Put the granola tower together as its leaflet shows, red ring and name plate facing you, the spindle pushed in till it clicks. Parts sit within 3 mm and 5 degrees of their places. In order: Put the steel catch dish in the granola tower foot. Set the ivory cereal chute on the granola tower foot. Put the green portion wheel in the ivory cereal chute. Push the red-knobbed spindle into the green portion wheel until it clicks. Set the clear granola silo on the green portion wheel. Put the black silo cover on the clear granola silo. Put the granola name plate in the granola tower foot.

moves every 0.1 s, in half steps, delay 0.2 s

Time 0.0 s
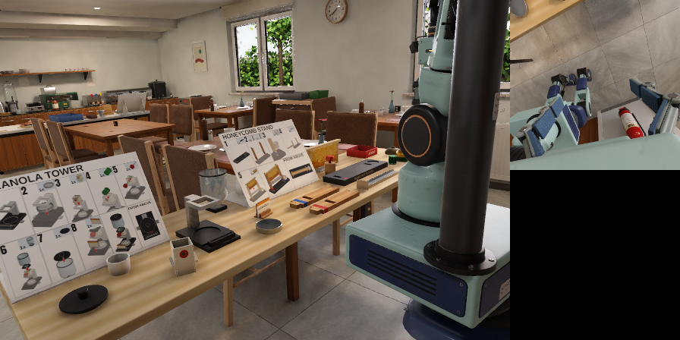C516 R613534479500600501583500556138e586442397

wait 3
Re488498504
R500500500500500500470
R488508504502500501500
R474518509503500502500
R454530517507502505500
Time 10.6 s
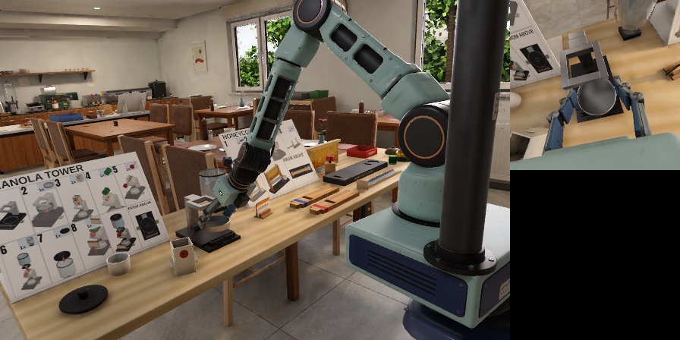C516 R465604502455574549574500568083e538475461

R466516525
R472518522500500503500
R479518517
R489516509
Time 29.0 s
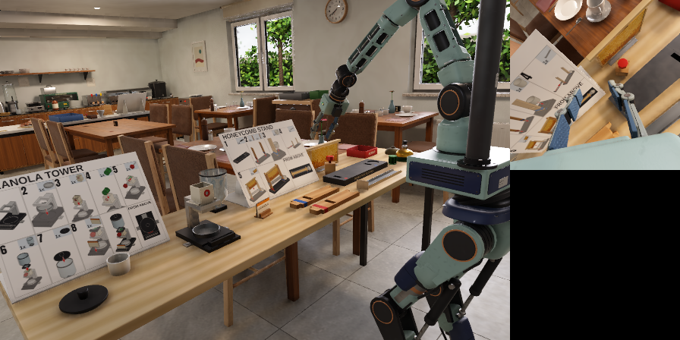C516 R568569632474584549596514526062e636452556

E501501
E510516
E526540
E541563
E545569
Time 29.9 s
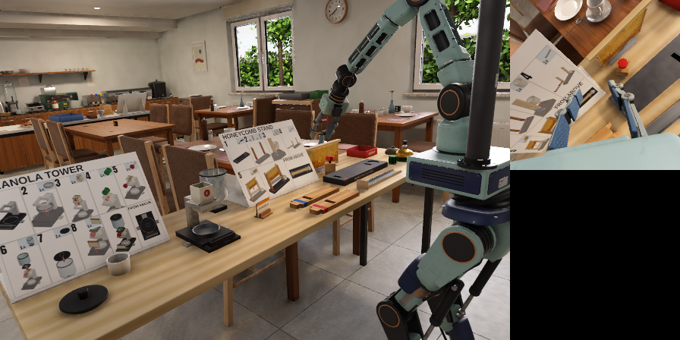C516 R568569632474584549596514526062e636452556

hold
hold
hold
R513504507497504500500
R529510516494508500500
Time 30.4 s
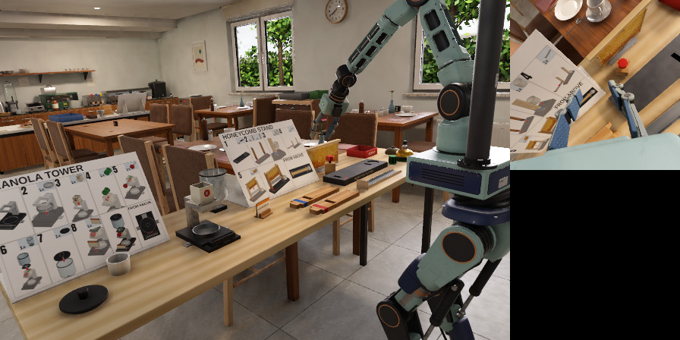C516 R568569632474584549596514526062e636452556

R549516528492514500500
R564520536489520500500
R577524543487522501500
R583528548486524502500
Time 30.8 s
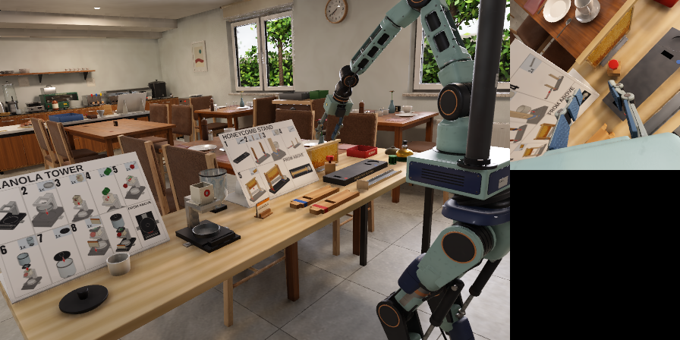C516 R576572636479586546597515517062e639453559

R585528549484526501500
R586528551484526501500
R586528548484526501500e538528538
R588528549486526500500
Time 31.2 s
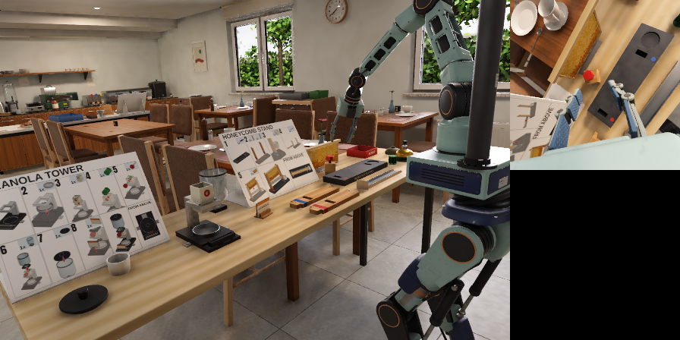C516 R595578647486591540598517497062e648458567

R585528549486526500500
R586528548486526500500
R585528549486524500500
R585526549484526501500
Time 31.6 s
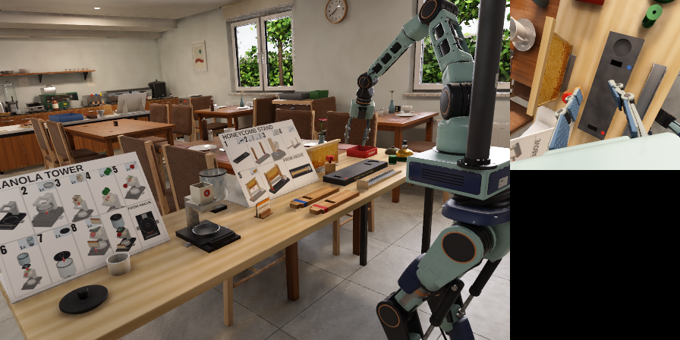C516 R614584657492595531595516475062e657465576

R585528549484526501500e526546536
R586528548486526500500e530554538
R585528549487524498500e540566539
R589528551486526500500e531570539
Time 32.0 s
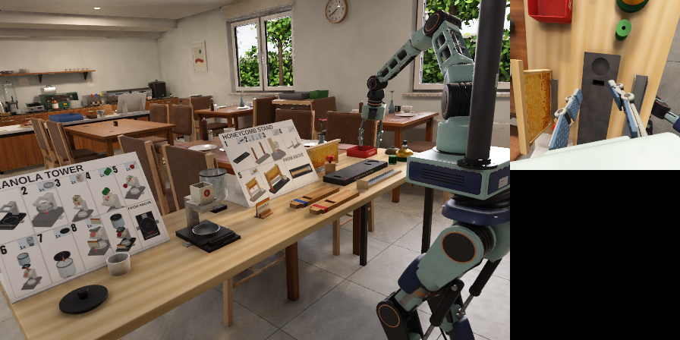C516 R633590668496598520589512455062e666475585

R586528551486526500500e527578540
R582528549486524500500e523586539
R579526546487524498500e509586536
R568522540490522498500
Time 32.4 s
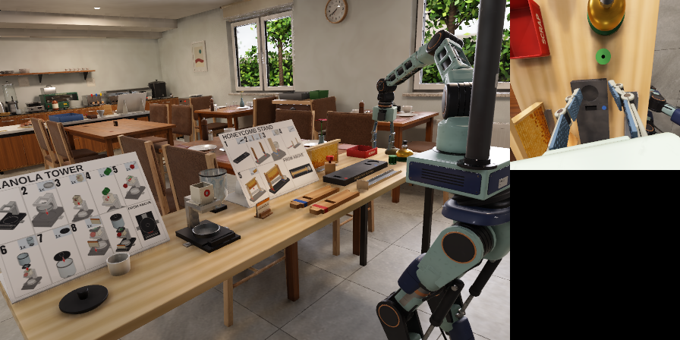C516 R652596679499600508578506438062e673491593

R549516528493514498500
R532510519496508498500e495550515
R515504510499504499500e501530507
hold
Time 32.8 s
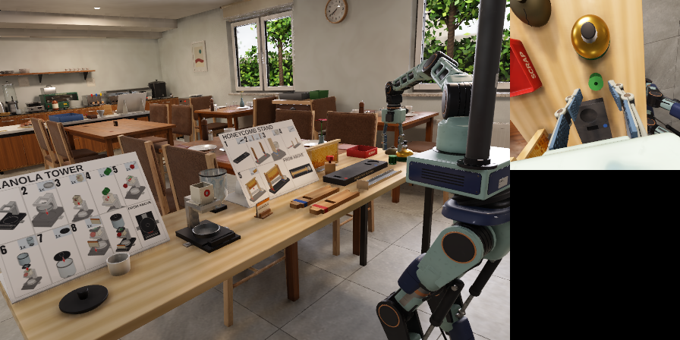C516 R666601686499600500569501428062e674509600

hold
hold
hold
R503512503
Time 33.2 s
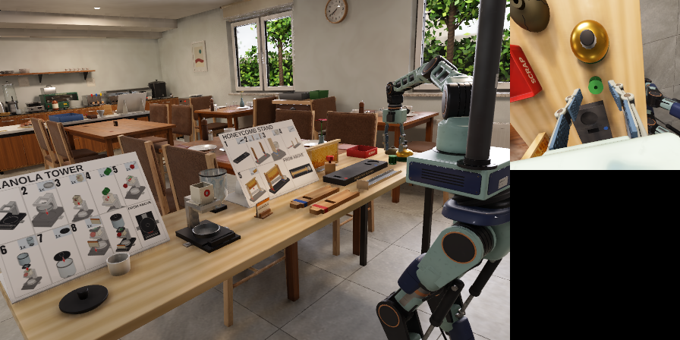C516 R667601686500600500568500427062e674513601

R505524506503502500500
R504536504
R504542502
R501540501
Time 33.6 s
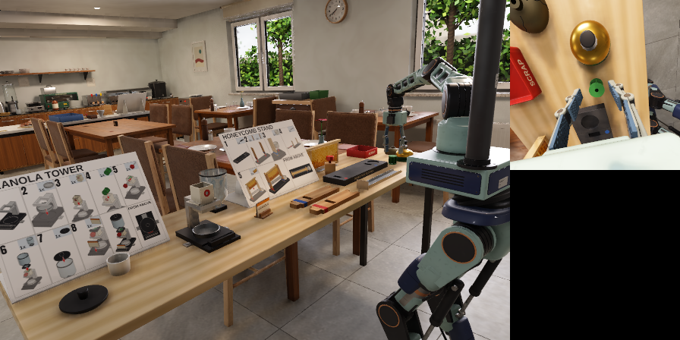C516 R668604687500600501568501426062e674514601

R500532500
R500522500
R500516500
hold
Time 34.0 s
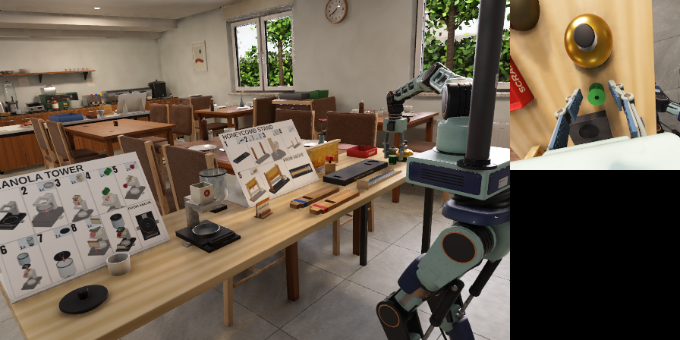C516 R668612687500600501568501426062e674519602

hold
hold
R500500500500500500460
hold
hold
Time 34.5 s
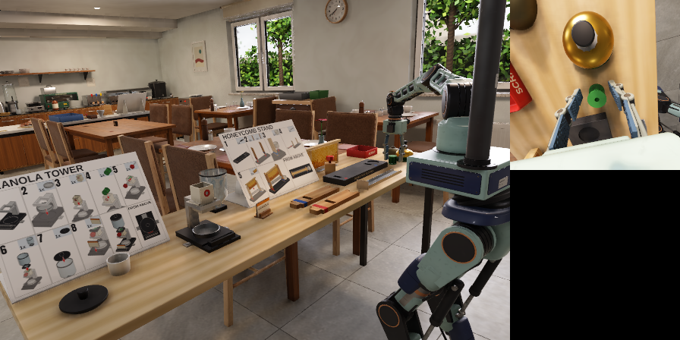C516 R668614687500600501568501426062e674520602

hold
hold
hold
hold
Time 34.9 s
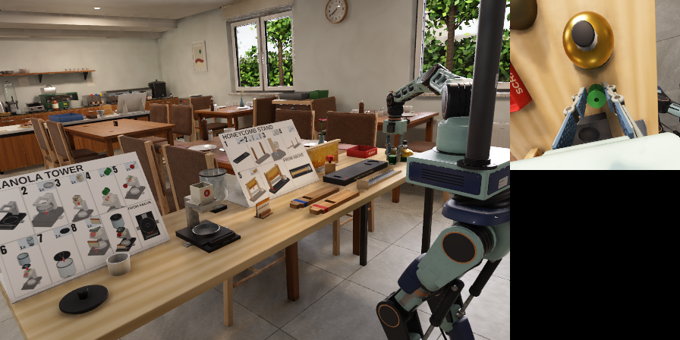C516 R668614687500600501568501426036e674520602

hold
hold
hold
R500482500
R497462497500498500500
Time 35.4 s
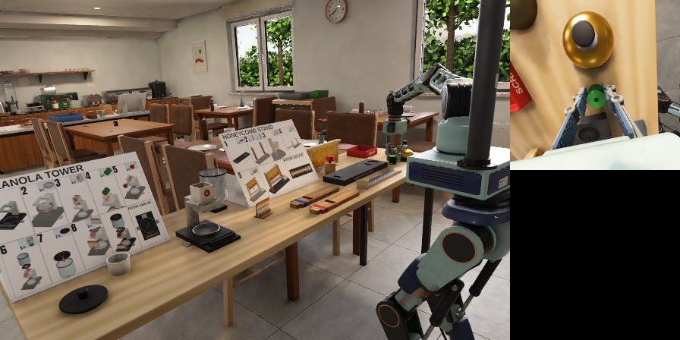C516 R668614687500600501568501426035e674520602

R483446485506496500500
R464442471511494500500
R449440455514490500500
R438442443514488500500e510386449
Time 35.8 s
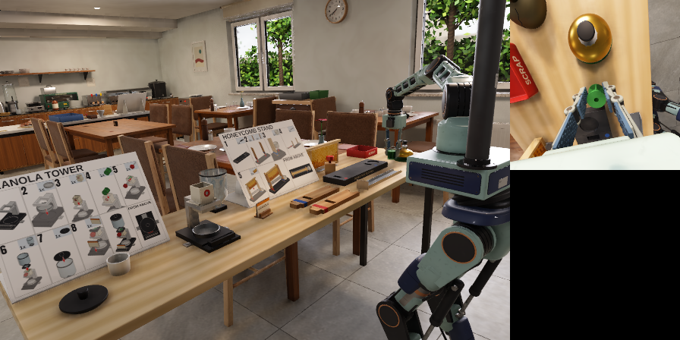C516 R665605685500600504569503428035e676513600

R433446437514488500500
R430450434517486501500
R426458433517486501500
R424462431516486499500
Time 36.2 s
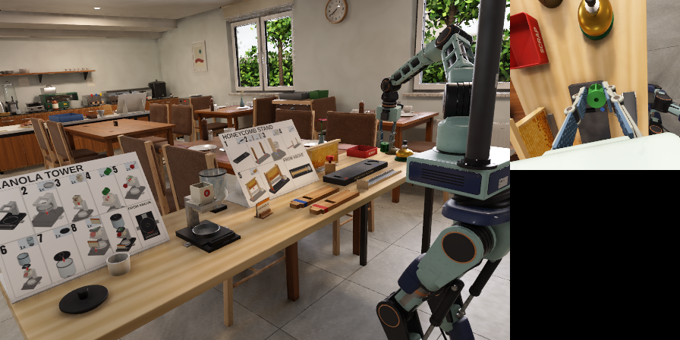C516 R651593673500598517575511435035e679487589

R423466433516486499500
R424470434516486502500
R423472430517486501500e444436443
R423476430517488501500e431440441
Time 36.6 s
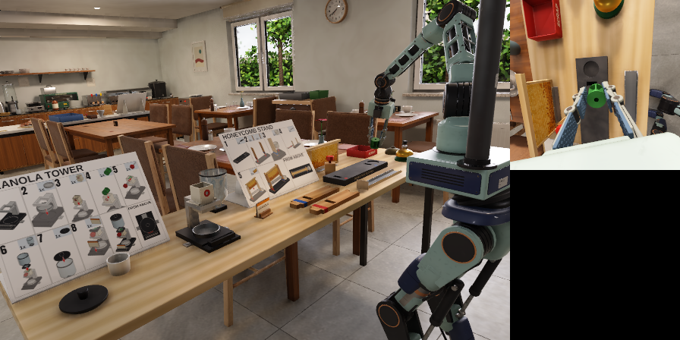C516 R634585659498595531582519446035e673469577

R421478431516488499500
R423482433516486499500
R423484433518486499500
R420484430518488499500
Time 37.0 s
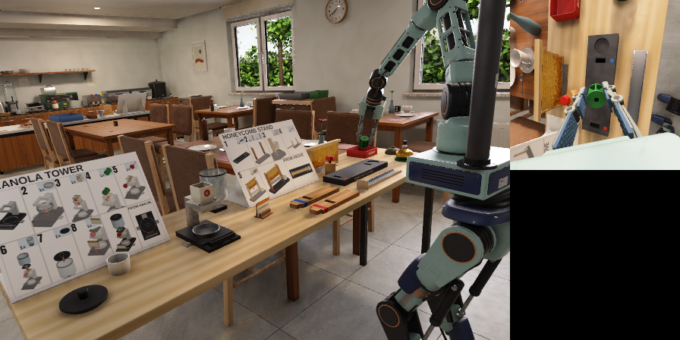C516 R617579644495590543587526457035e659456564

R421484431516488499500
R423488433516488499500
R421490431517488501500
R419488431520488501500
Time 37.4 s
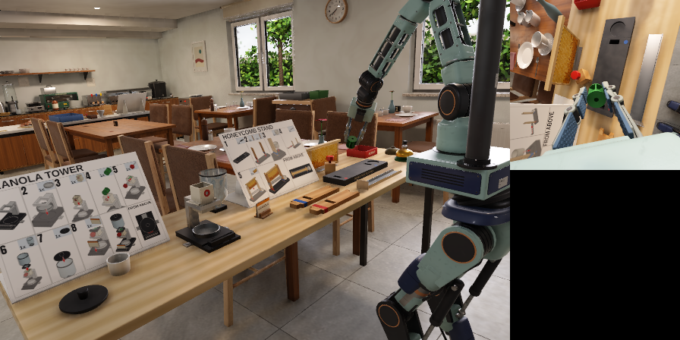C516 R599576628490583554591530470035e644449551

R420488433518486499500e475502494
R419488431517486501500e470506501
R420488430517486501500e462508503
R417488430518486499500e453512506
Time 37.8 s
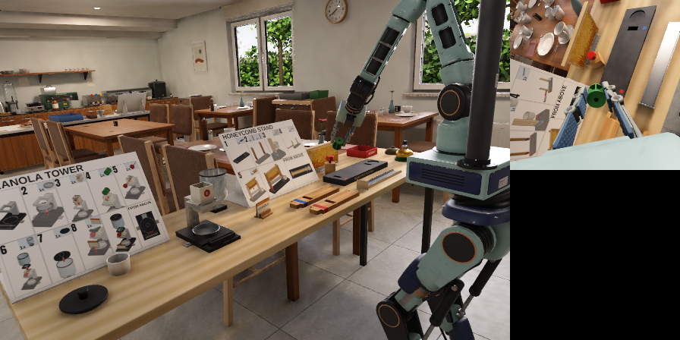C516 R581573613485575565593532484035e637448547

R420490430518486499500
R419490431517486501500
R420488433517486501500
R419488431518486499500
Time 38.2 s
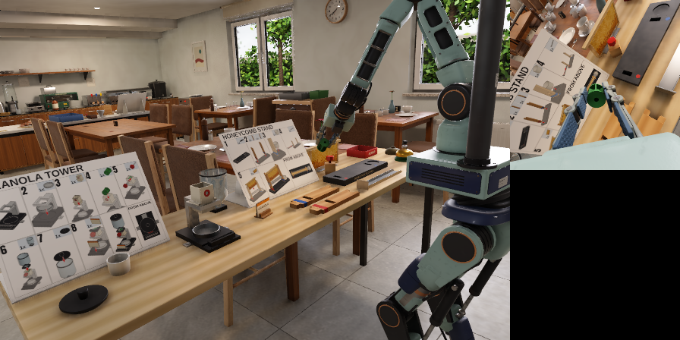C516 R563571597478565573594533498035e627451548

R420490430520488501500
R419490428520486501500e425538496
R419488431518486499500e428540491
R419488431518486499500e430540481
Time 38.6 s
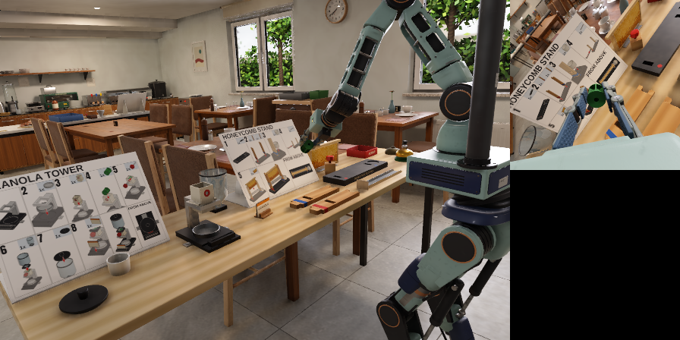C516 R545568582471555579594532512035e613457548

R420488430520486501500e433540473
R420488430518486502500e436540467
R420488430517486501500e439542464
R420490430518484499500
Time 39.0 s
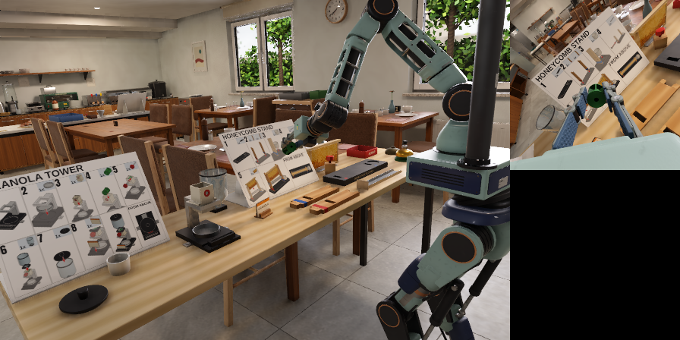C516 R527565566464543582592529526035e597465544

R419492431520484501500
R420490430520484501500
R420492430518486499500
R419494428517486501500
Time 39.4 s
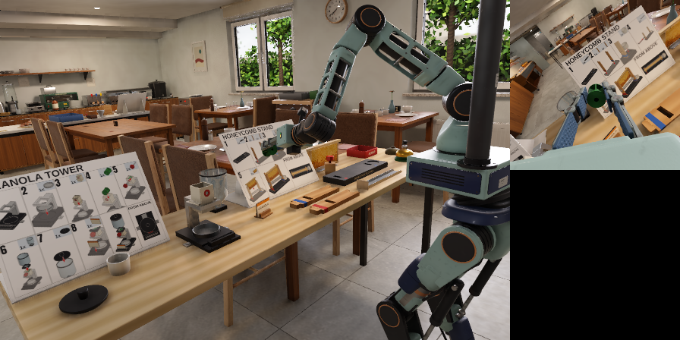C516 R509563551455532584589523539035e584475535

R419496428518484502500
R419498428520484501500e463556449
R419500428520484501500e468558451
R417502430518484499500
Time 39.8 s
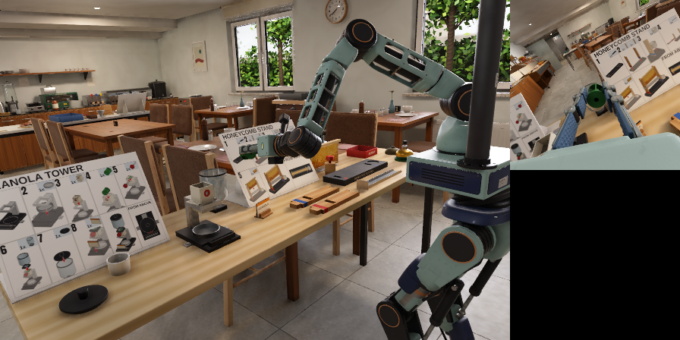C516 R491562535447520583585517550035e574485523

R417504430518484499500
R417508430518484499500
R424512434517484501500
R431512441514484500500
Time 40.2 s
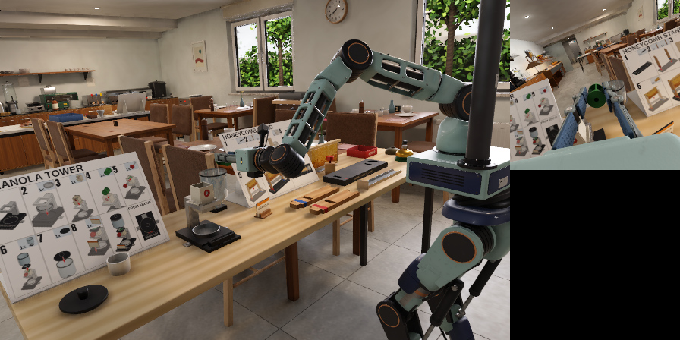C516 R472562520440509579580508560035e567499510

R446508455511488500500
R465504472508492500500
R482502487504494499500
hold
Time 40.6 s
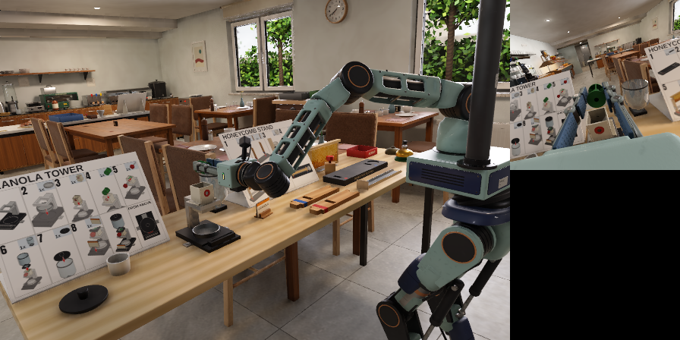C516 R459564508434501575575501566035e565513499

hold
hold
hold
R500514500
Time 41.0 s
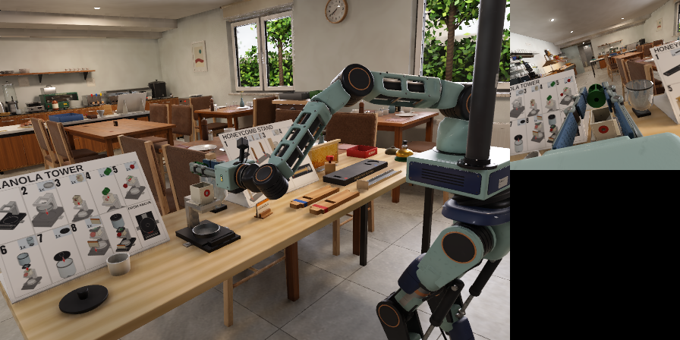C516 R458564507432500573573500568035e564515498

R500526497499500501500
R502530496
R502526496
R500522500
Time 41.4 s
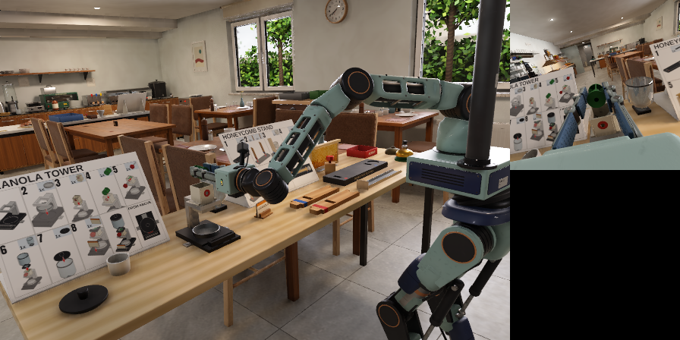C516 R458568507432500573573501568035e564517497

R500518500
R500516500501498501500
R501516499503498503500
R501516499503500503500
